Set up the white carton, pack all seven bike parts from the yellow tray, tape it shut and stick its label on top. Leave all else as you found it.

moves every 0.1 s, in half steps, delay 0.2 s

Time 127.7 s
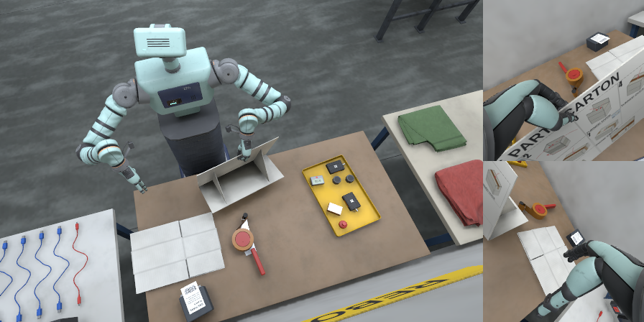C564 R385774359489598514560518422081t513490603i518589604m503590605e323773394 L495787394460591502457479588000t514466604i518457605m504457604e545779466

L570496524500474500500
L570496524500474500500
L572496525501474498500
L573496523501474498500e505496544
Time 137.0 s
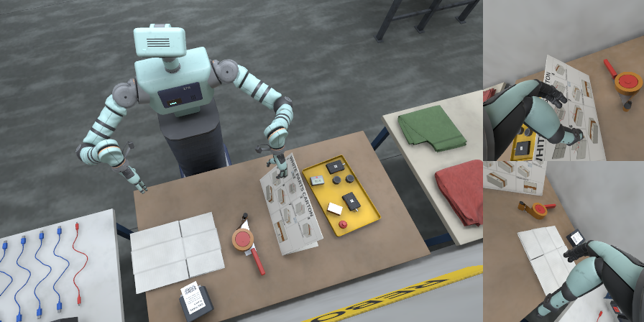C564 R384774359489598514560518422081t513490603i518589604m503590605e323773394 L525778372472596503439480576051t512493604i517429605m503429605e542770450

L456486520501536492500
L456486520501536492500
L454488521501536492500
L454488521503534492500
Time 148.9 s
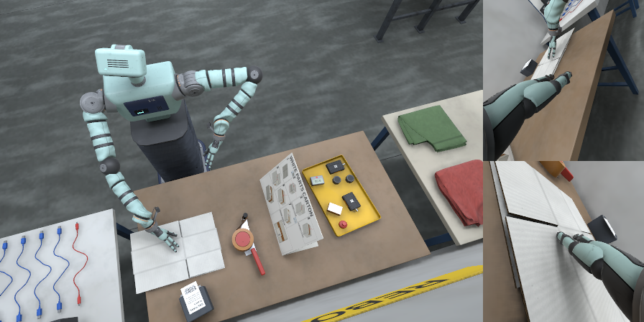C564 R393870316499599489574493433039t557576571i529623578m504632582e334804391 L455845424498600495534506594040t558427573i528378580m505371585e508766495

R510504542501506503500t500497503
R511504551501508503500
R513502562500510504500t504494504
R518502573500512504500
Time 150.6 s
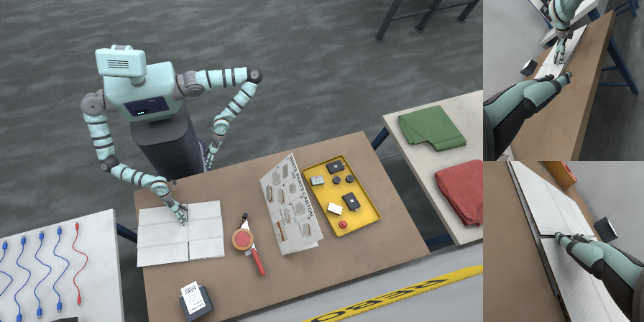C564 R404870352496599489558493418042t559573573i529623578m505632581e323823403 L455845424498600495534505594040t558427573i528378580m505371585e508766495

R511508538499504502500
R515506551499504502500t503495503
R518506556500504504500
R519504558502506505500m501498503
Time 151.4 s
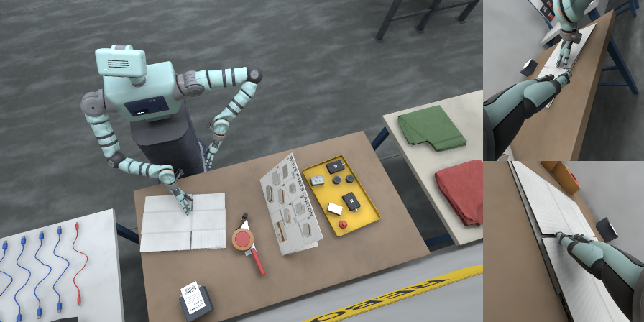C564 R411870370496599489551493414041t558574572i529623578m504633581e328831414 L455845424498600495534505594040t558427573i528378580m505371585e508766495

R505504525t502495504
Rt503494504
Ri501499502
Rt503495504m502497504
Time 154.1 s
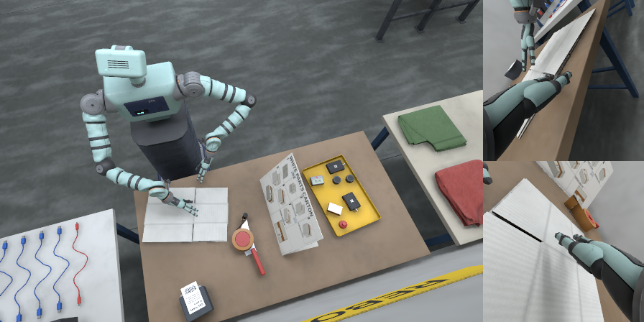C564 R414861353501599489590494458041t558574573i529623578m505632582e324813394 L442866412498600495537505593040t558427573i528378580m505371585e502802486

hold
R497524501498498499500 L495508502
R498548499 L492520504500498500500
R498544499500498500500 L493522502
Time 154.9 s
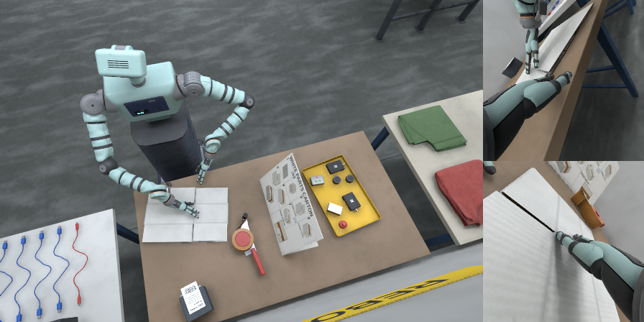C564 R414870353502599489591493459039t558576571i529623578m505632582e325815396 L441871412498600495536505593040t558427573i528378580m505371585e499807487

Rt501496503
Rt500497503
Rt500497504
Rt499497504 L498500499
R497506501499500504500t499496505 L500508496
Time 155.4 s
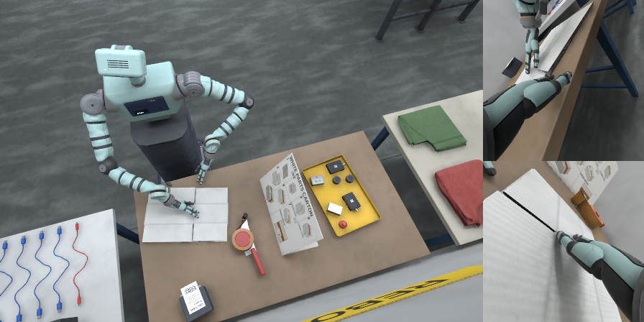C564 R414870353503599489591493459040t558575570i529623578m504632582e325815397 L441871412498600495536505593040t558427573i528378580m505371585e499807487

L500508487
R498508499t499496506 L499502480
Rt499496506 L499496478m500498497
Rt499495506 L501492479m499498496
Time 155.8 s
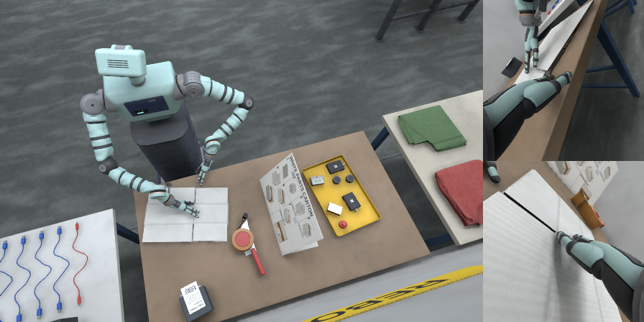C564 R414870353504599489591492460040t558575570i529623578m504632582e325815397 L441873409498600495536506593040t558427573i528378580m505370584e498808485

Rt499495506 L503490482
Rt499494507 L503492482m499497495
L503494475m499496494
L503494469m498496493
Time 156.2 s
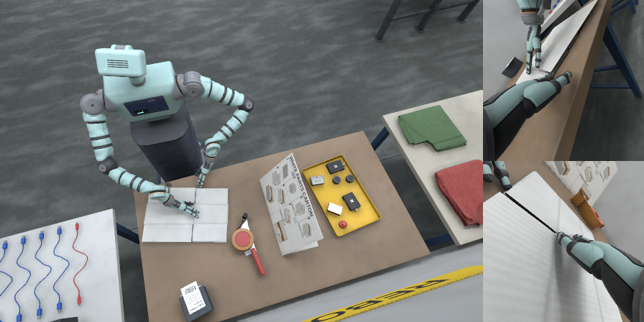C564 R414870353504599490591492460040t556576571i529623578m504632582e325815397 L441871405498600495536506593040t558427573i528378580m506371585e499808481

R496508500 L503494463m498496493
Rt501493507 L505496453m498495491
L506496449m498495491
L507498452504498501500m498495490
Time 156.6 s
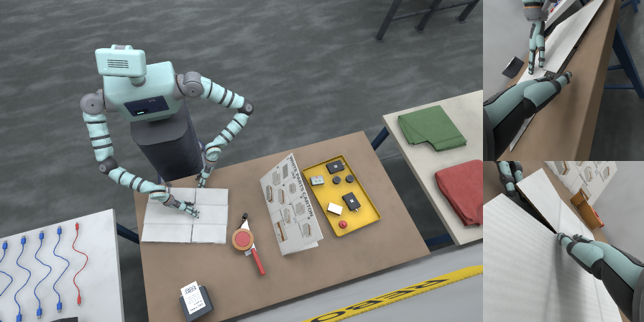C564 R414870353504599490591492459039t554576571i529623578m504632582e325815396 L443871397498600495536505593040t558427573i528378580m506370585e498808475

Rt507489508 L508502467513498505500m498495490
Rt508489508 L510506491523500506500m498496491
Rt509488507 L509506503523500506500m498498495
Rt508488508 L507504505m498501501
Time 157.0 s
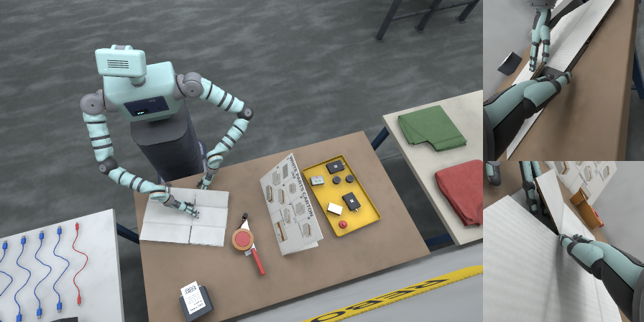C564 R414870353504599489591492459037t552578572i529623578m504632582e325815397 L444872391494600504536498593043t558427573i530377577m506365575e498805466

Rt508488507 L504504501506498500500m497502504
Rt509488507 Lm496503506
Rt508487508 L504504501i497503504m496504507
Rt510486507 Li497503504m496505509
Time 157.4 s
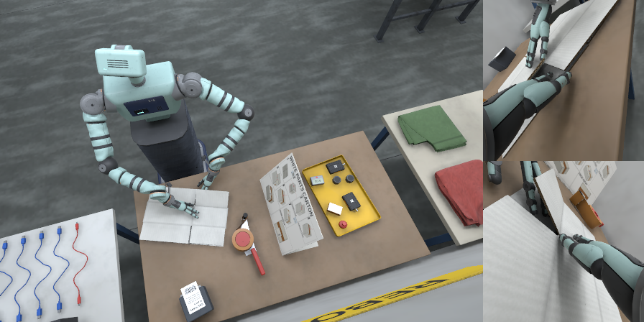C564 R414870353504599489591492459037t552578572i529623578m504632582e325815397 L445872392492599508536496593045t558427573i530376575m506363572e499804465

Rt511486507 Li497503504m495506511e494510500
Rt511485507 Li496503504m495507512e484536515
Rt513483508 L501506503i496503503m495508512e471556527
Rt513482508 Li496503503m495509512e464564529
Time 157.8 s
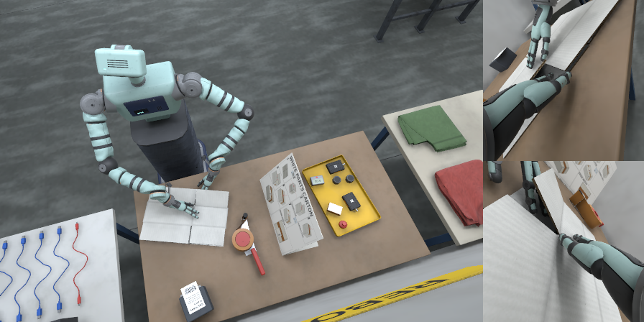C564 R414870353504599489591492458038t553577571i529623578m504632582e325815397 L445872391492599507536497593044t558427573i530377578m506364576e497807468

Rt513482507 Li497503502m495509513e455564528
Rt513482507 Li497501500m495510513e448566525
Rt513484506 Li497501499m495511513e451554516
Rt513483506 Li498499497m495511513
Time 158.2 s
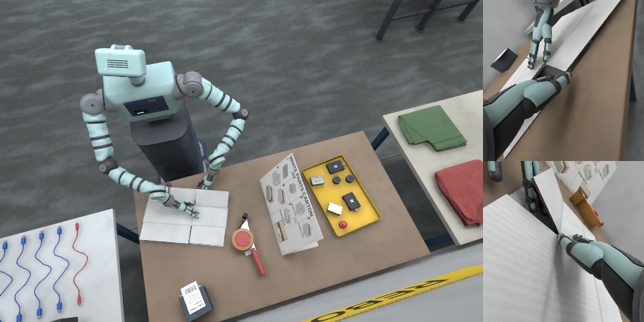C564 R414870353503599490591492458041t555574572i529623578m504632582e326815397 L445871391491599506536498593042t558427573i529379580m505366578e488820476

L505510504i498499497m495511513
Rt513483506 Li500498497m495512514
Rt514482506 Li502499500m494512514
Rt514483506 Lm494513514
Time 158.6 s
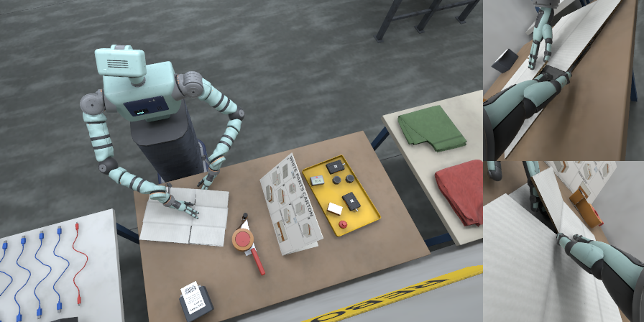C564 R414870353503599490590493458041t556574572i529623578m504632582e326815397 L445871391491599506536498593043t558427573i527377577m506366579e485824477

Lm494513514
Rt514482506 Lm494514514
Rt513483506e508520518 Lm493514514
Rt514482506e514532531 L502512505m493514514
Rt513484507e513526528
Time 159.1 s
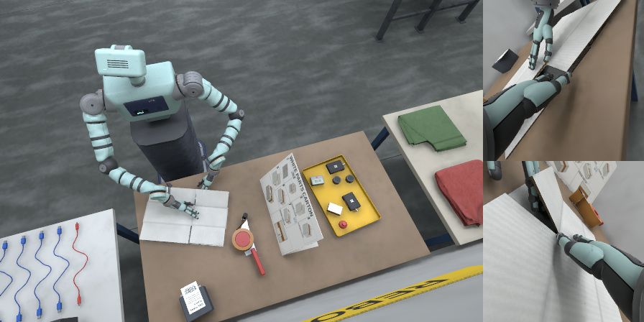C564 R414870352503599490590493458042t557573571i529623578m505632582e326817398 L445872391492599505536498593043t558427573i529377578m506366579e485824478

Rt512486507 Lm493515516
Rt511487506 Lm493516517
Rt509488506 Lm493517518
Rt508488506
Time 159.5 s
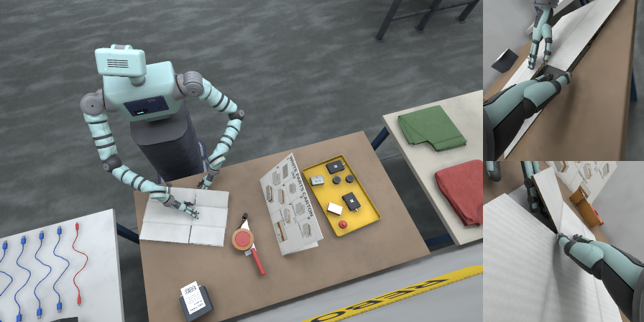C564 R414870353503599490590493458041t556574572i529623578m504632582e327820401 L445872391492599506536498593043t558427573i529377578m506366578e485824477

Lm493518519
R494496504498500506500 Lm493518520
R484468503498512506500 Lm493519520
R465448508500518504500 Lm492520520
R437452519504512501500t502500500 Lm492520520
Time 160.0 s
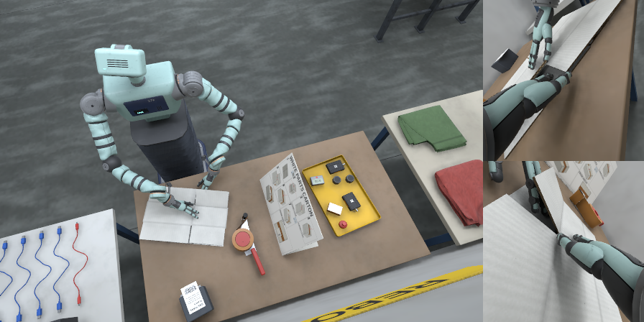C564 R413869353502599490590494456044t557571574i529623578m504632582e326821402 L445872391491599505536498593043t558427573i529377578m505366579e485824478

R417464529508506501500t498506497 Lm492521520
R407468532510504502500t496508496
R408472530510504502500t495507496 Lm493521520
R406476529510502502500 Lm493521520
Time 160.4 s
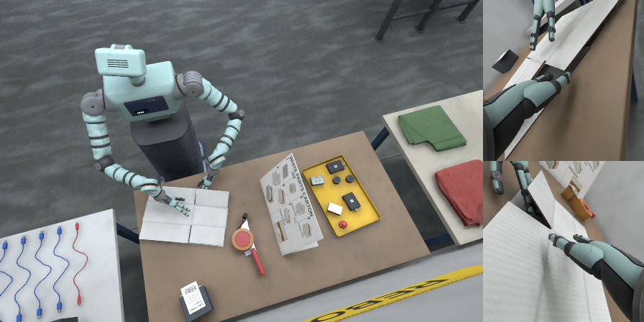C564 R398860358500600494585496448047t562568576i529623578m504632582e309823404 L444871391491599505537498593042t558427573i529377578m505367580e485824478

R404482528508502501500
R403492526506502500500
R402502523 Lm493522520
R402508521
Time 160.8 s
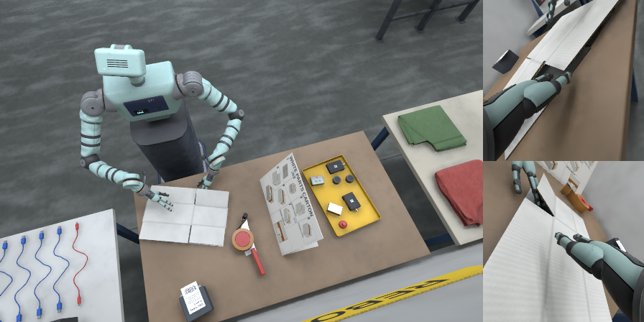C564 R377855364500600499584499446042t558573573i529623578m504632582e290821410 L444871391491599505537499593042t558427573i529377578m504367581e485824478

R401510519e420482549 Lm494522521
R401510519
R410520518500500500500 Lm494522521
R429542512497500497500 Lm494523521
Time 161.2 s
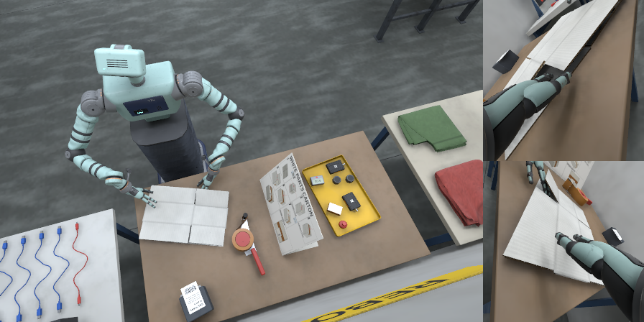C564 R355857368501600500584500446042t558573572i529623578m504632582e271817421 L444871391491600505536499593042t558427573i529377578m504367581e485824477

R452558508496500494500
R477558504495500492500
R501546503494500493500
R524526498497500497500 Lm494523520
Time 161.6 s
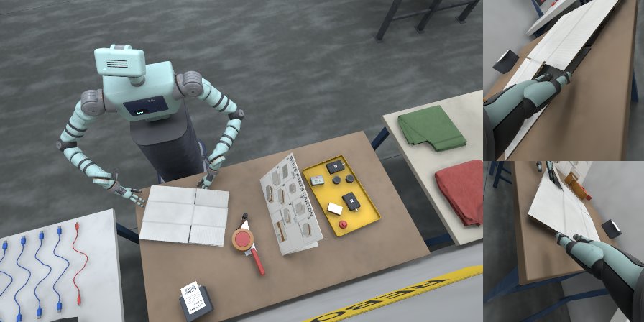C564 R341868371504600498584495446042t558573572i529623578m504632582e264817431 L444871391491600505536499593042t558427573i529377578m504368582e485824477

R539510498
R548502497
R546492496
R529476498501500503500e519510488
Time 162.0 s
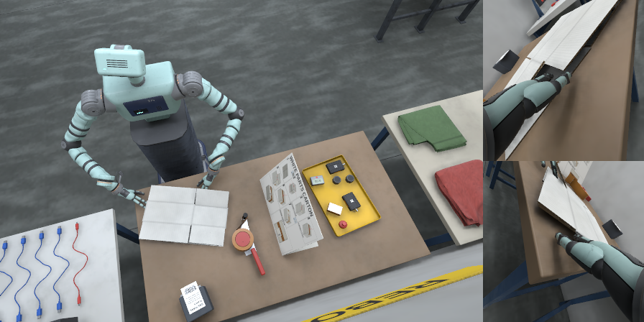C564 R346873370507600496584492446042t558573572i529622579m504632582e270822431 L444871391491600505536499593042t558427573i529377578m504368582e485824477

R515460499502500505500
R513444500504500508500i499501498 Lm495523520
R511432500504500508500 L499516508
R502428501504500506500 L481516510
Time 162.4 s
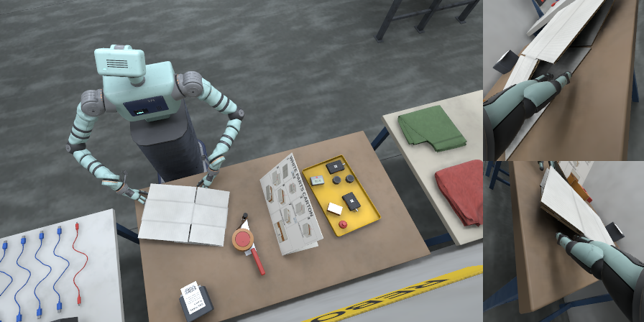C564 R351868370504600497584495446041t558573572i529622579m504632582e272822427 L444871391491600505536499593042t558427573i529377578m504368582e485824477

R493430502505500504500i500502496 L464516512
R491436501 L455516511m499522519
R496442499i501503494 L451518512
R501448498i501504493 L449518511m510520519
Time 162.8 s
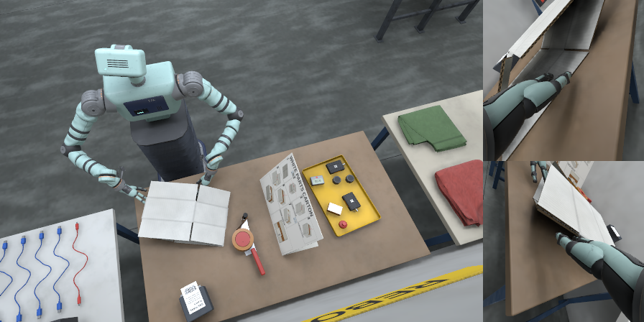C564 R351853370500600500584500446040t558573572i528621581m504631583e269815420 L439871391491600504535499594041t558427573i529377578m492370583e482826477

R506454500i502504492 L449516511m513519519
R511458500i502504492 L448516513m516519519
R513462499i502503492e507490481 L448518513m518519519e468518477
R513468499i503504491e511494481 L448516513m519519519
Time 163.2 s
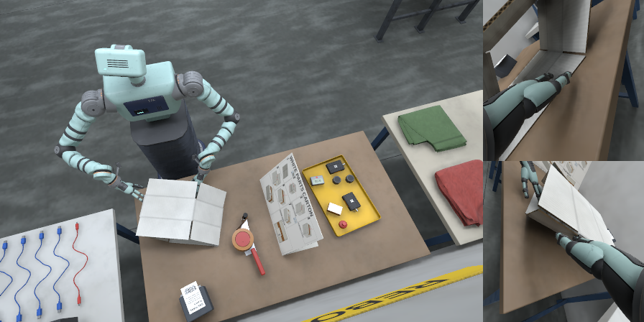C564 R352842370500600500584500446041t558573572i527621580m504632582e268810415 L430871392492600504533499594041t558427573i529377578m488370582e477830475

R517474500 L448516513m520519519
R520480499i503502495 L447516510m519519519
R522486498i502500499 L451516512m518519519
R530494498i502499501 L458516510m517520519
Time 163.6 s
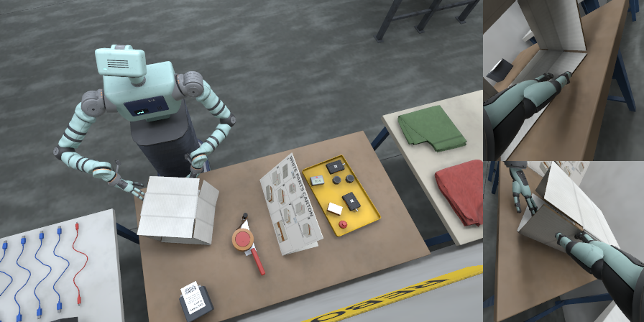C564 R355836370500600500584500446042t558573572i529624573m504632582e271808411 L419871393492600504533499594041t558427573i529377578m496369582e470834474

R539500498i502500502 L467516509m516521519
R553508496i501499503 Lm516521518
R562514495i501498504 L493516508
R562520493i500499502
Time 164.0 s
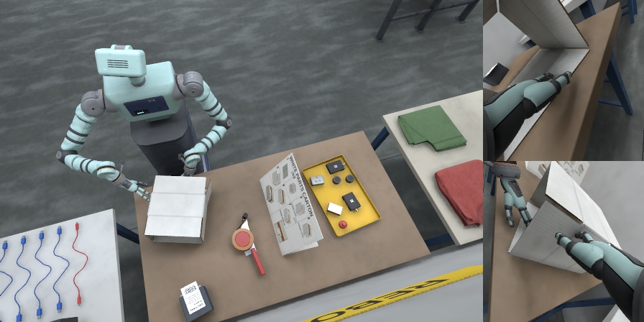C564 R363836369500600500584500446042t558573572i530624574m504632582e278811406 L412871393491600504533499594042t558427573i529377578m506368583e467836473

R553520496i500500502 Lm509521518
R535516498i499500501 Lm508521518
R506504500
R464482504e472492511 Lm507521518
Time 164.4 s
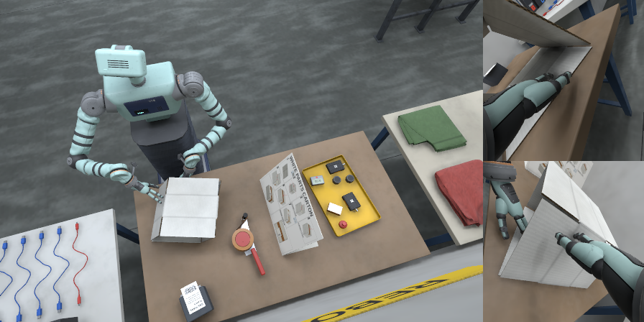C564 R375840368500600501584500446042t558573572i530623577m504632582e289815403 L412871393491599505533499594042t558427573i529377578m510368582e467836473

R429468508i499500500e441478521 Lm506521518
R412472508e425470530 Lm503520518
R420486509503502497500e431478536 L500508500512508496500m502520518
R452502510509512486500 L511494483512514496500m502520518
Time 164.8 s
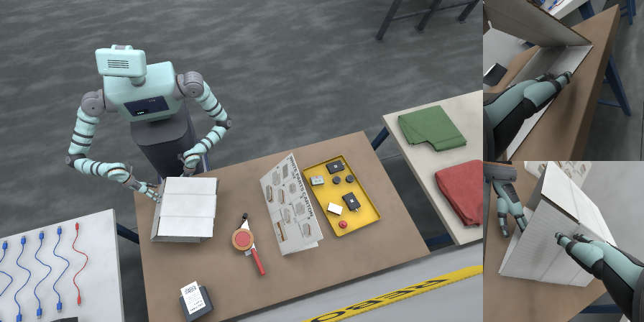C564 R366836369501600500584500446042t558573572i529623578m504632582e277811407 L412871393490599505533499594041t558427573i529377578m512368582e467836472

R479514509515518478500 L517486470511518498500m501519517
R491520507515520476500 L518484475511514500500m499514513
R495520509516522474500 L515480488511506504500m495508507
R498518510516522474500 L512470507511500510500m493502502
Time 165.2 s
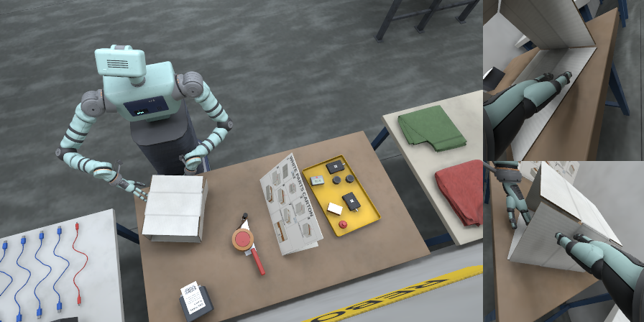C564 R357838371513599507578494438042t558573572i529623578m504632582e270813417 L414868389490599508541497591036t558427573i529377578m516380593e471833465

R503516510515522476500 L511462523510494519500m494496497
R509514510516522474500 L514460542512488526500m494486488
R514512509514520473500 L518466556512486530500m495486486
R515512506514520473500 L521478565512486532500m497490489
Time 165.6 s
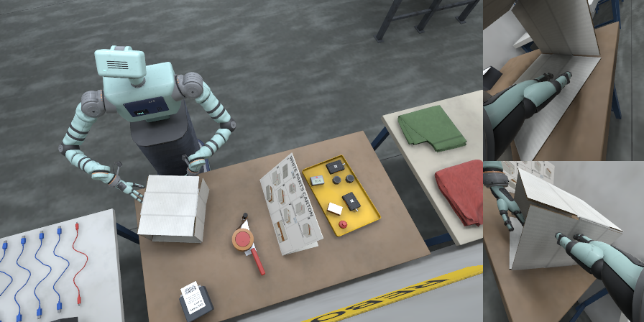C564 R358842372535593516564489424042t558573572i529623578m504632582e269819427 L416861391479597514540495592035t558427573i529377578m509381595e476830469

R513510505512518479500 L517486558509488527500m499495494
R508504503506510489500 L510492531506494513500e505498538
R502500501 L503498510
hold
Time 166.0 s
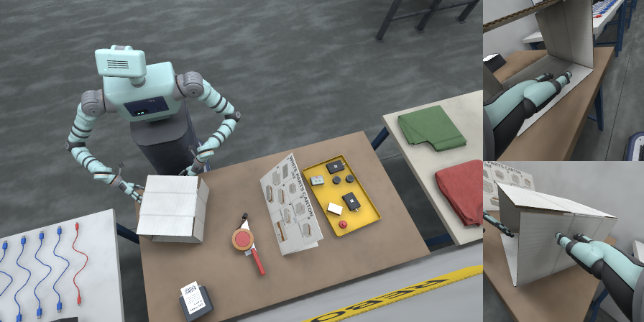C564 R361844374552583518551487415042t558573572i529623578m504632582e271825433 L419856404458589518532496595042t558427573i529377578m505368582e480829482

hold
Ri500500501
hold
R502496505e508506503 L500498504
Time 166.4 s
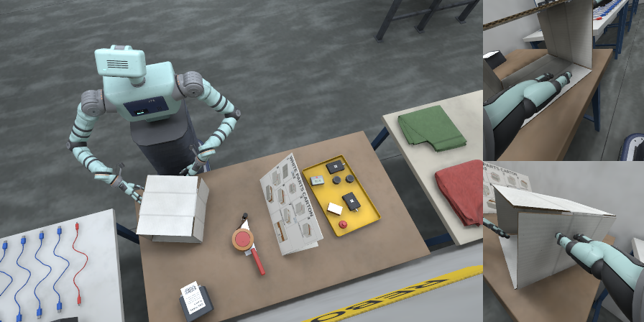C564 R361845373553583518551487415042t558573572i529623578m504632582e272825433 L419857404458589518532495595042t558427573i529377578m505368582e480829482

Ri501500500
R503498503i501500500 L501498503
hold
hold
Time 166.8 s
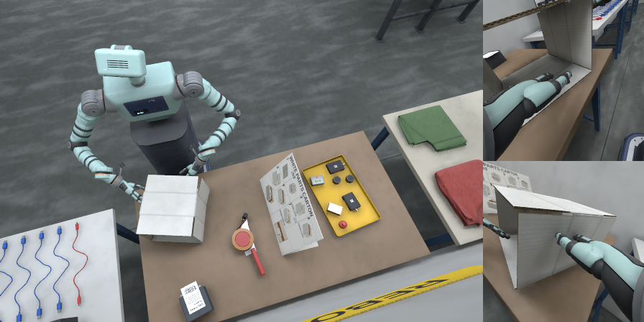C564 R362844374553583518551487415042t558573572i528623578m504632582e272826434 L419857404458589518532496595042t558427573i529377578m505368582e480829482

R506502502507510488500 L510494529505494515500
R514506503515518478500 L527488555509488527500
R520506503516520474500 L549486552510488531500
R520506503514522473500 L569488538512488532500e525466565
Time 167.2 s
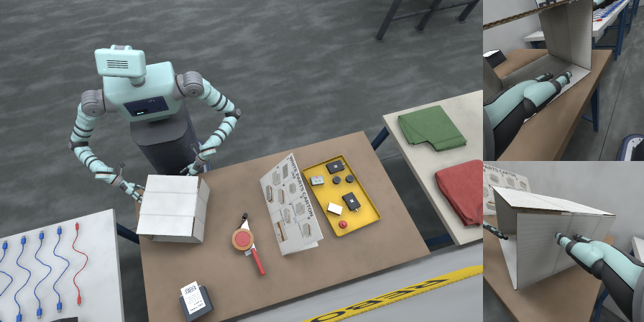C564 R363845374559579519545487412042t558573572i529623578m504632582e274828437 L421856408451585519529495595042t558427573i529377578m505368582e482827490

R519506501514522473500 L587490519512486530500e523468547
R518506498516522474500 L599490505510486529500e524470528
R518506496516520474500 L602490495509488529500e519476511
R518504496516520474500 L598488489510488529500e514484497
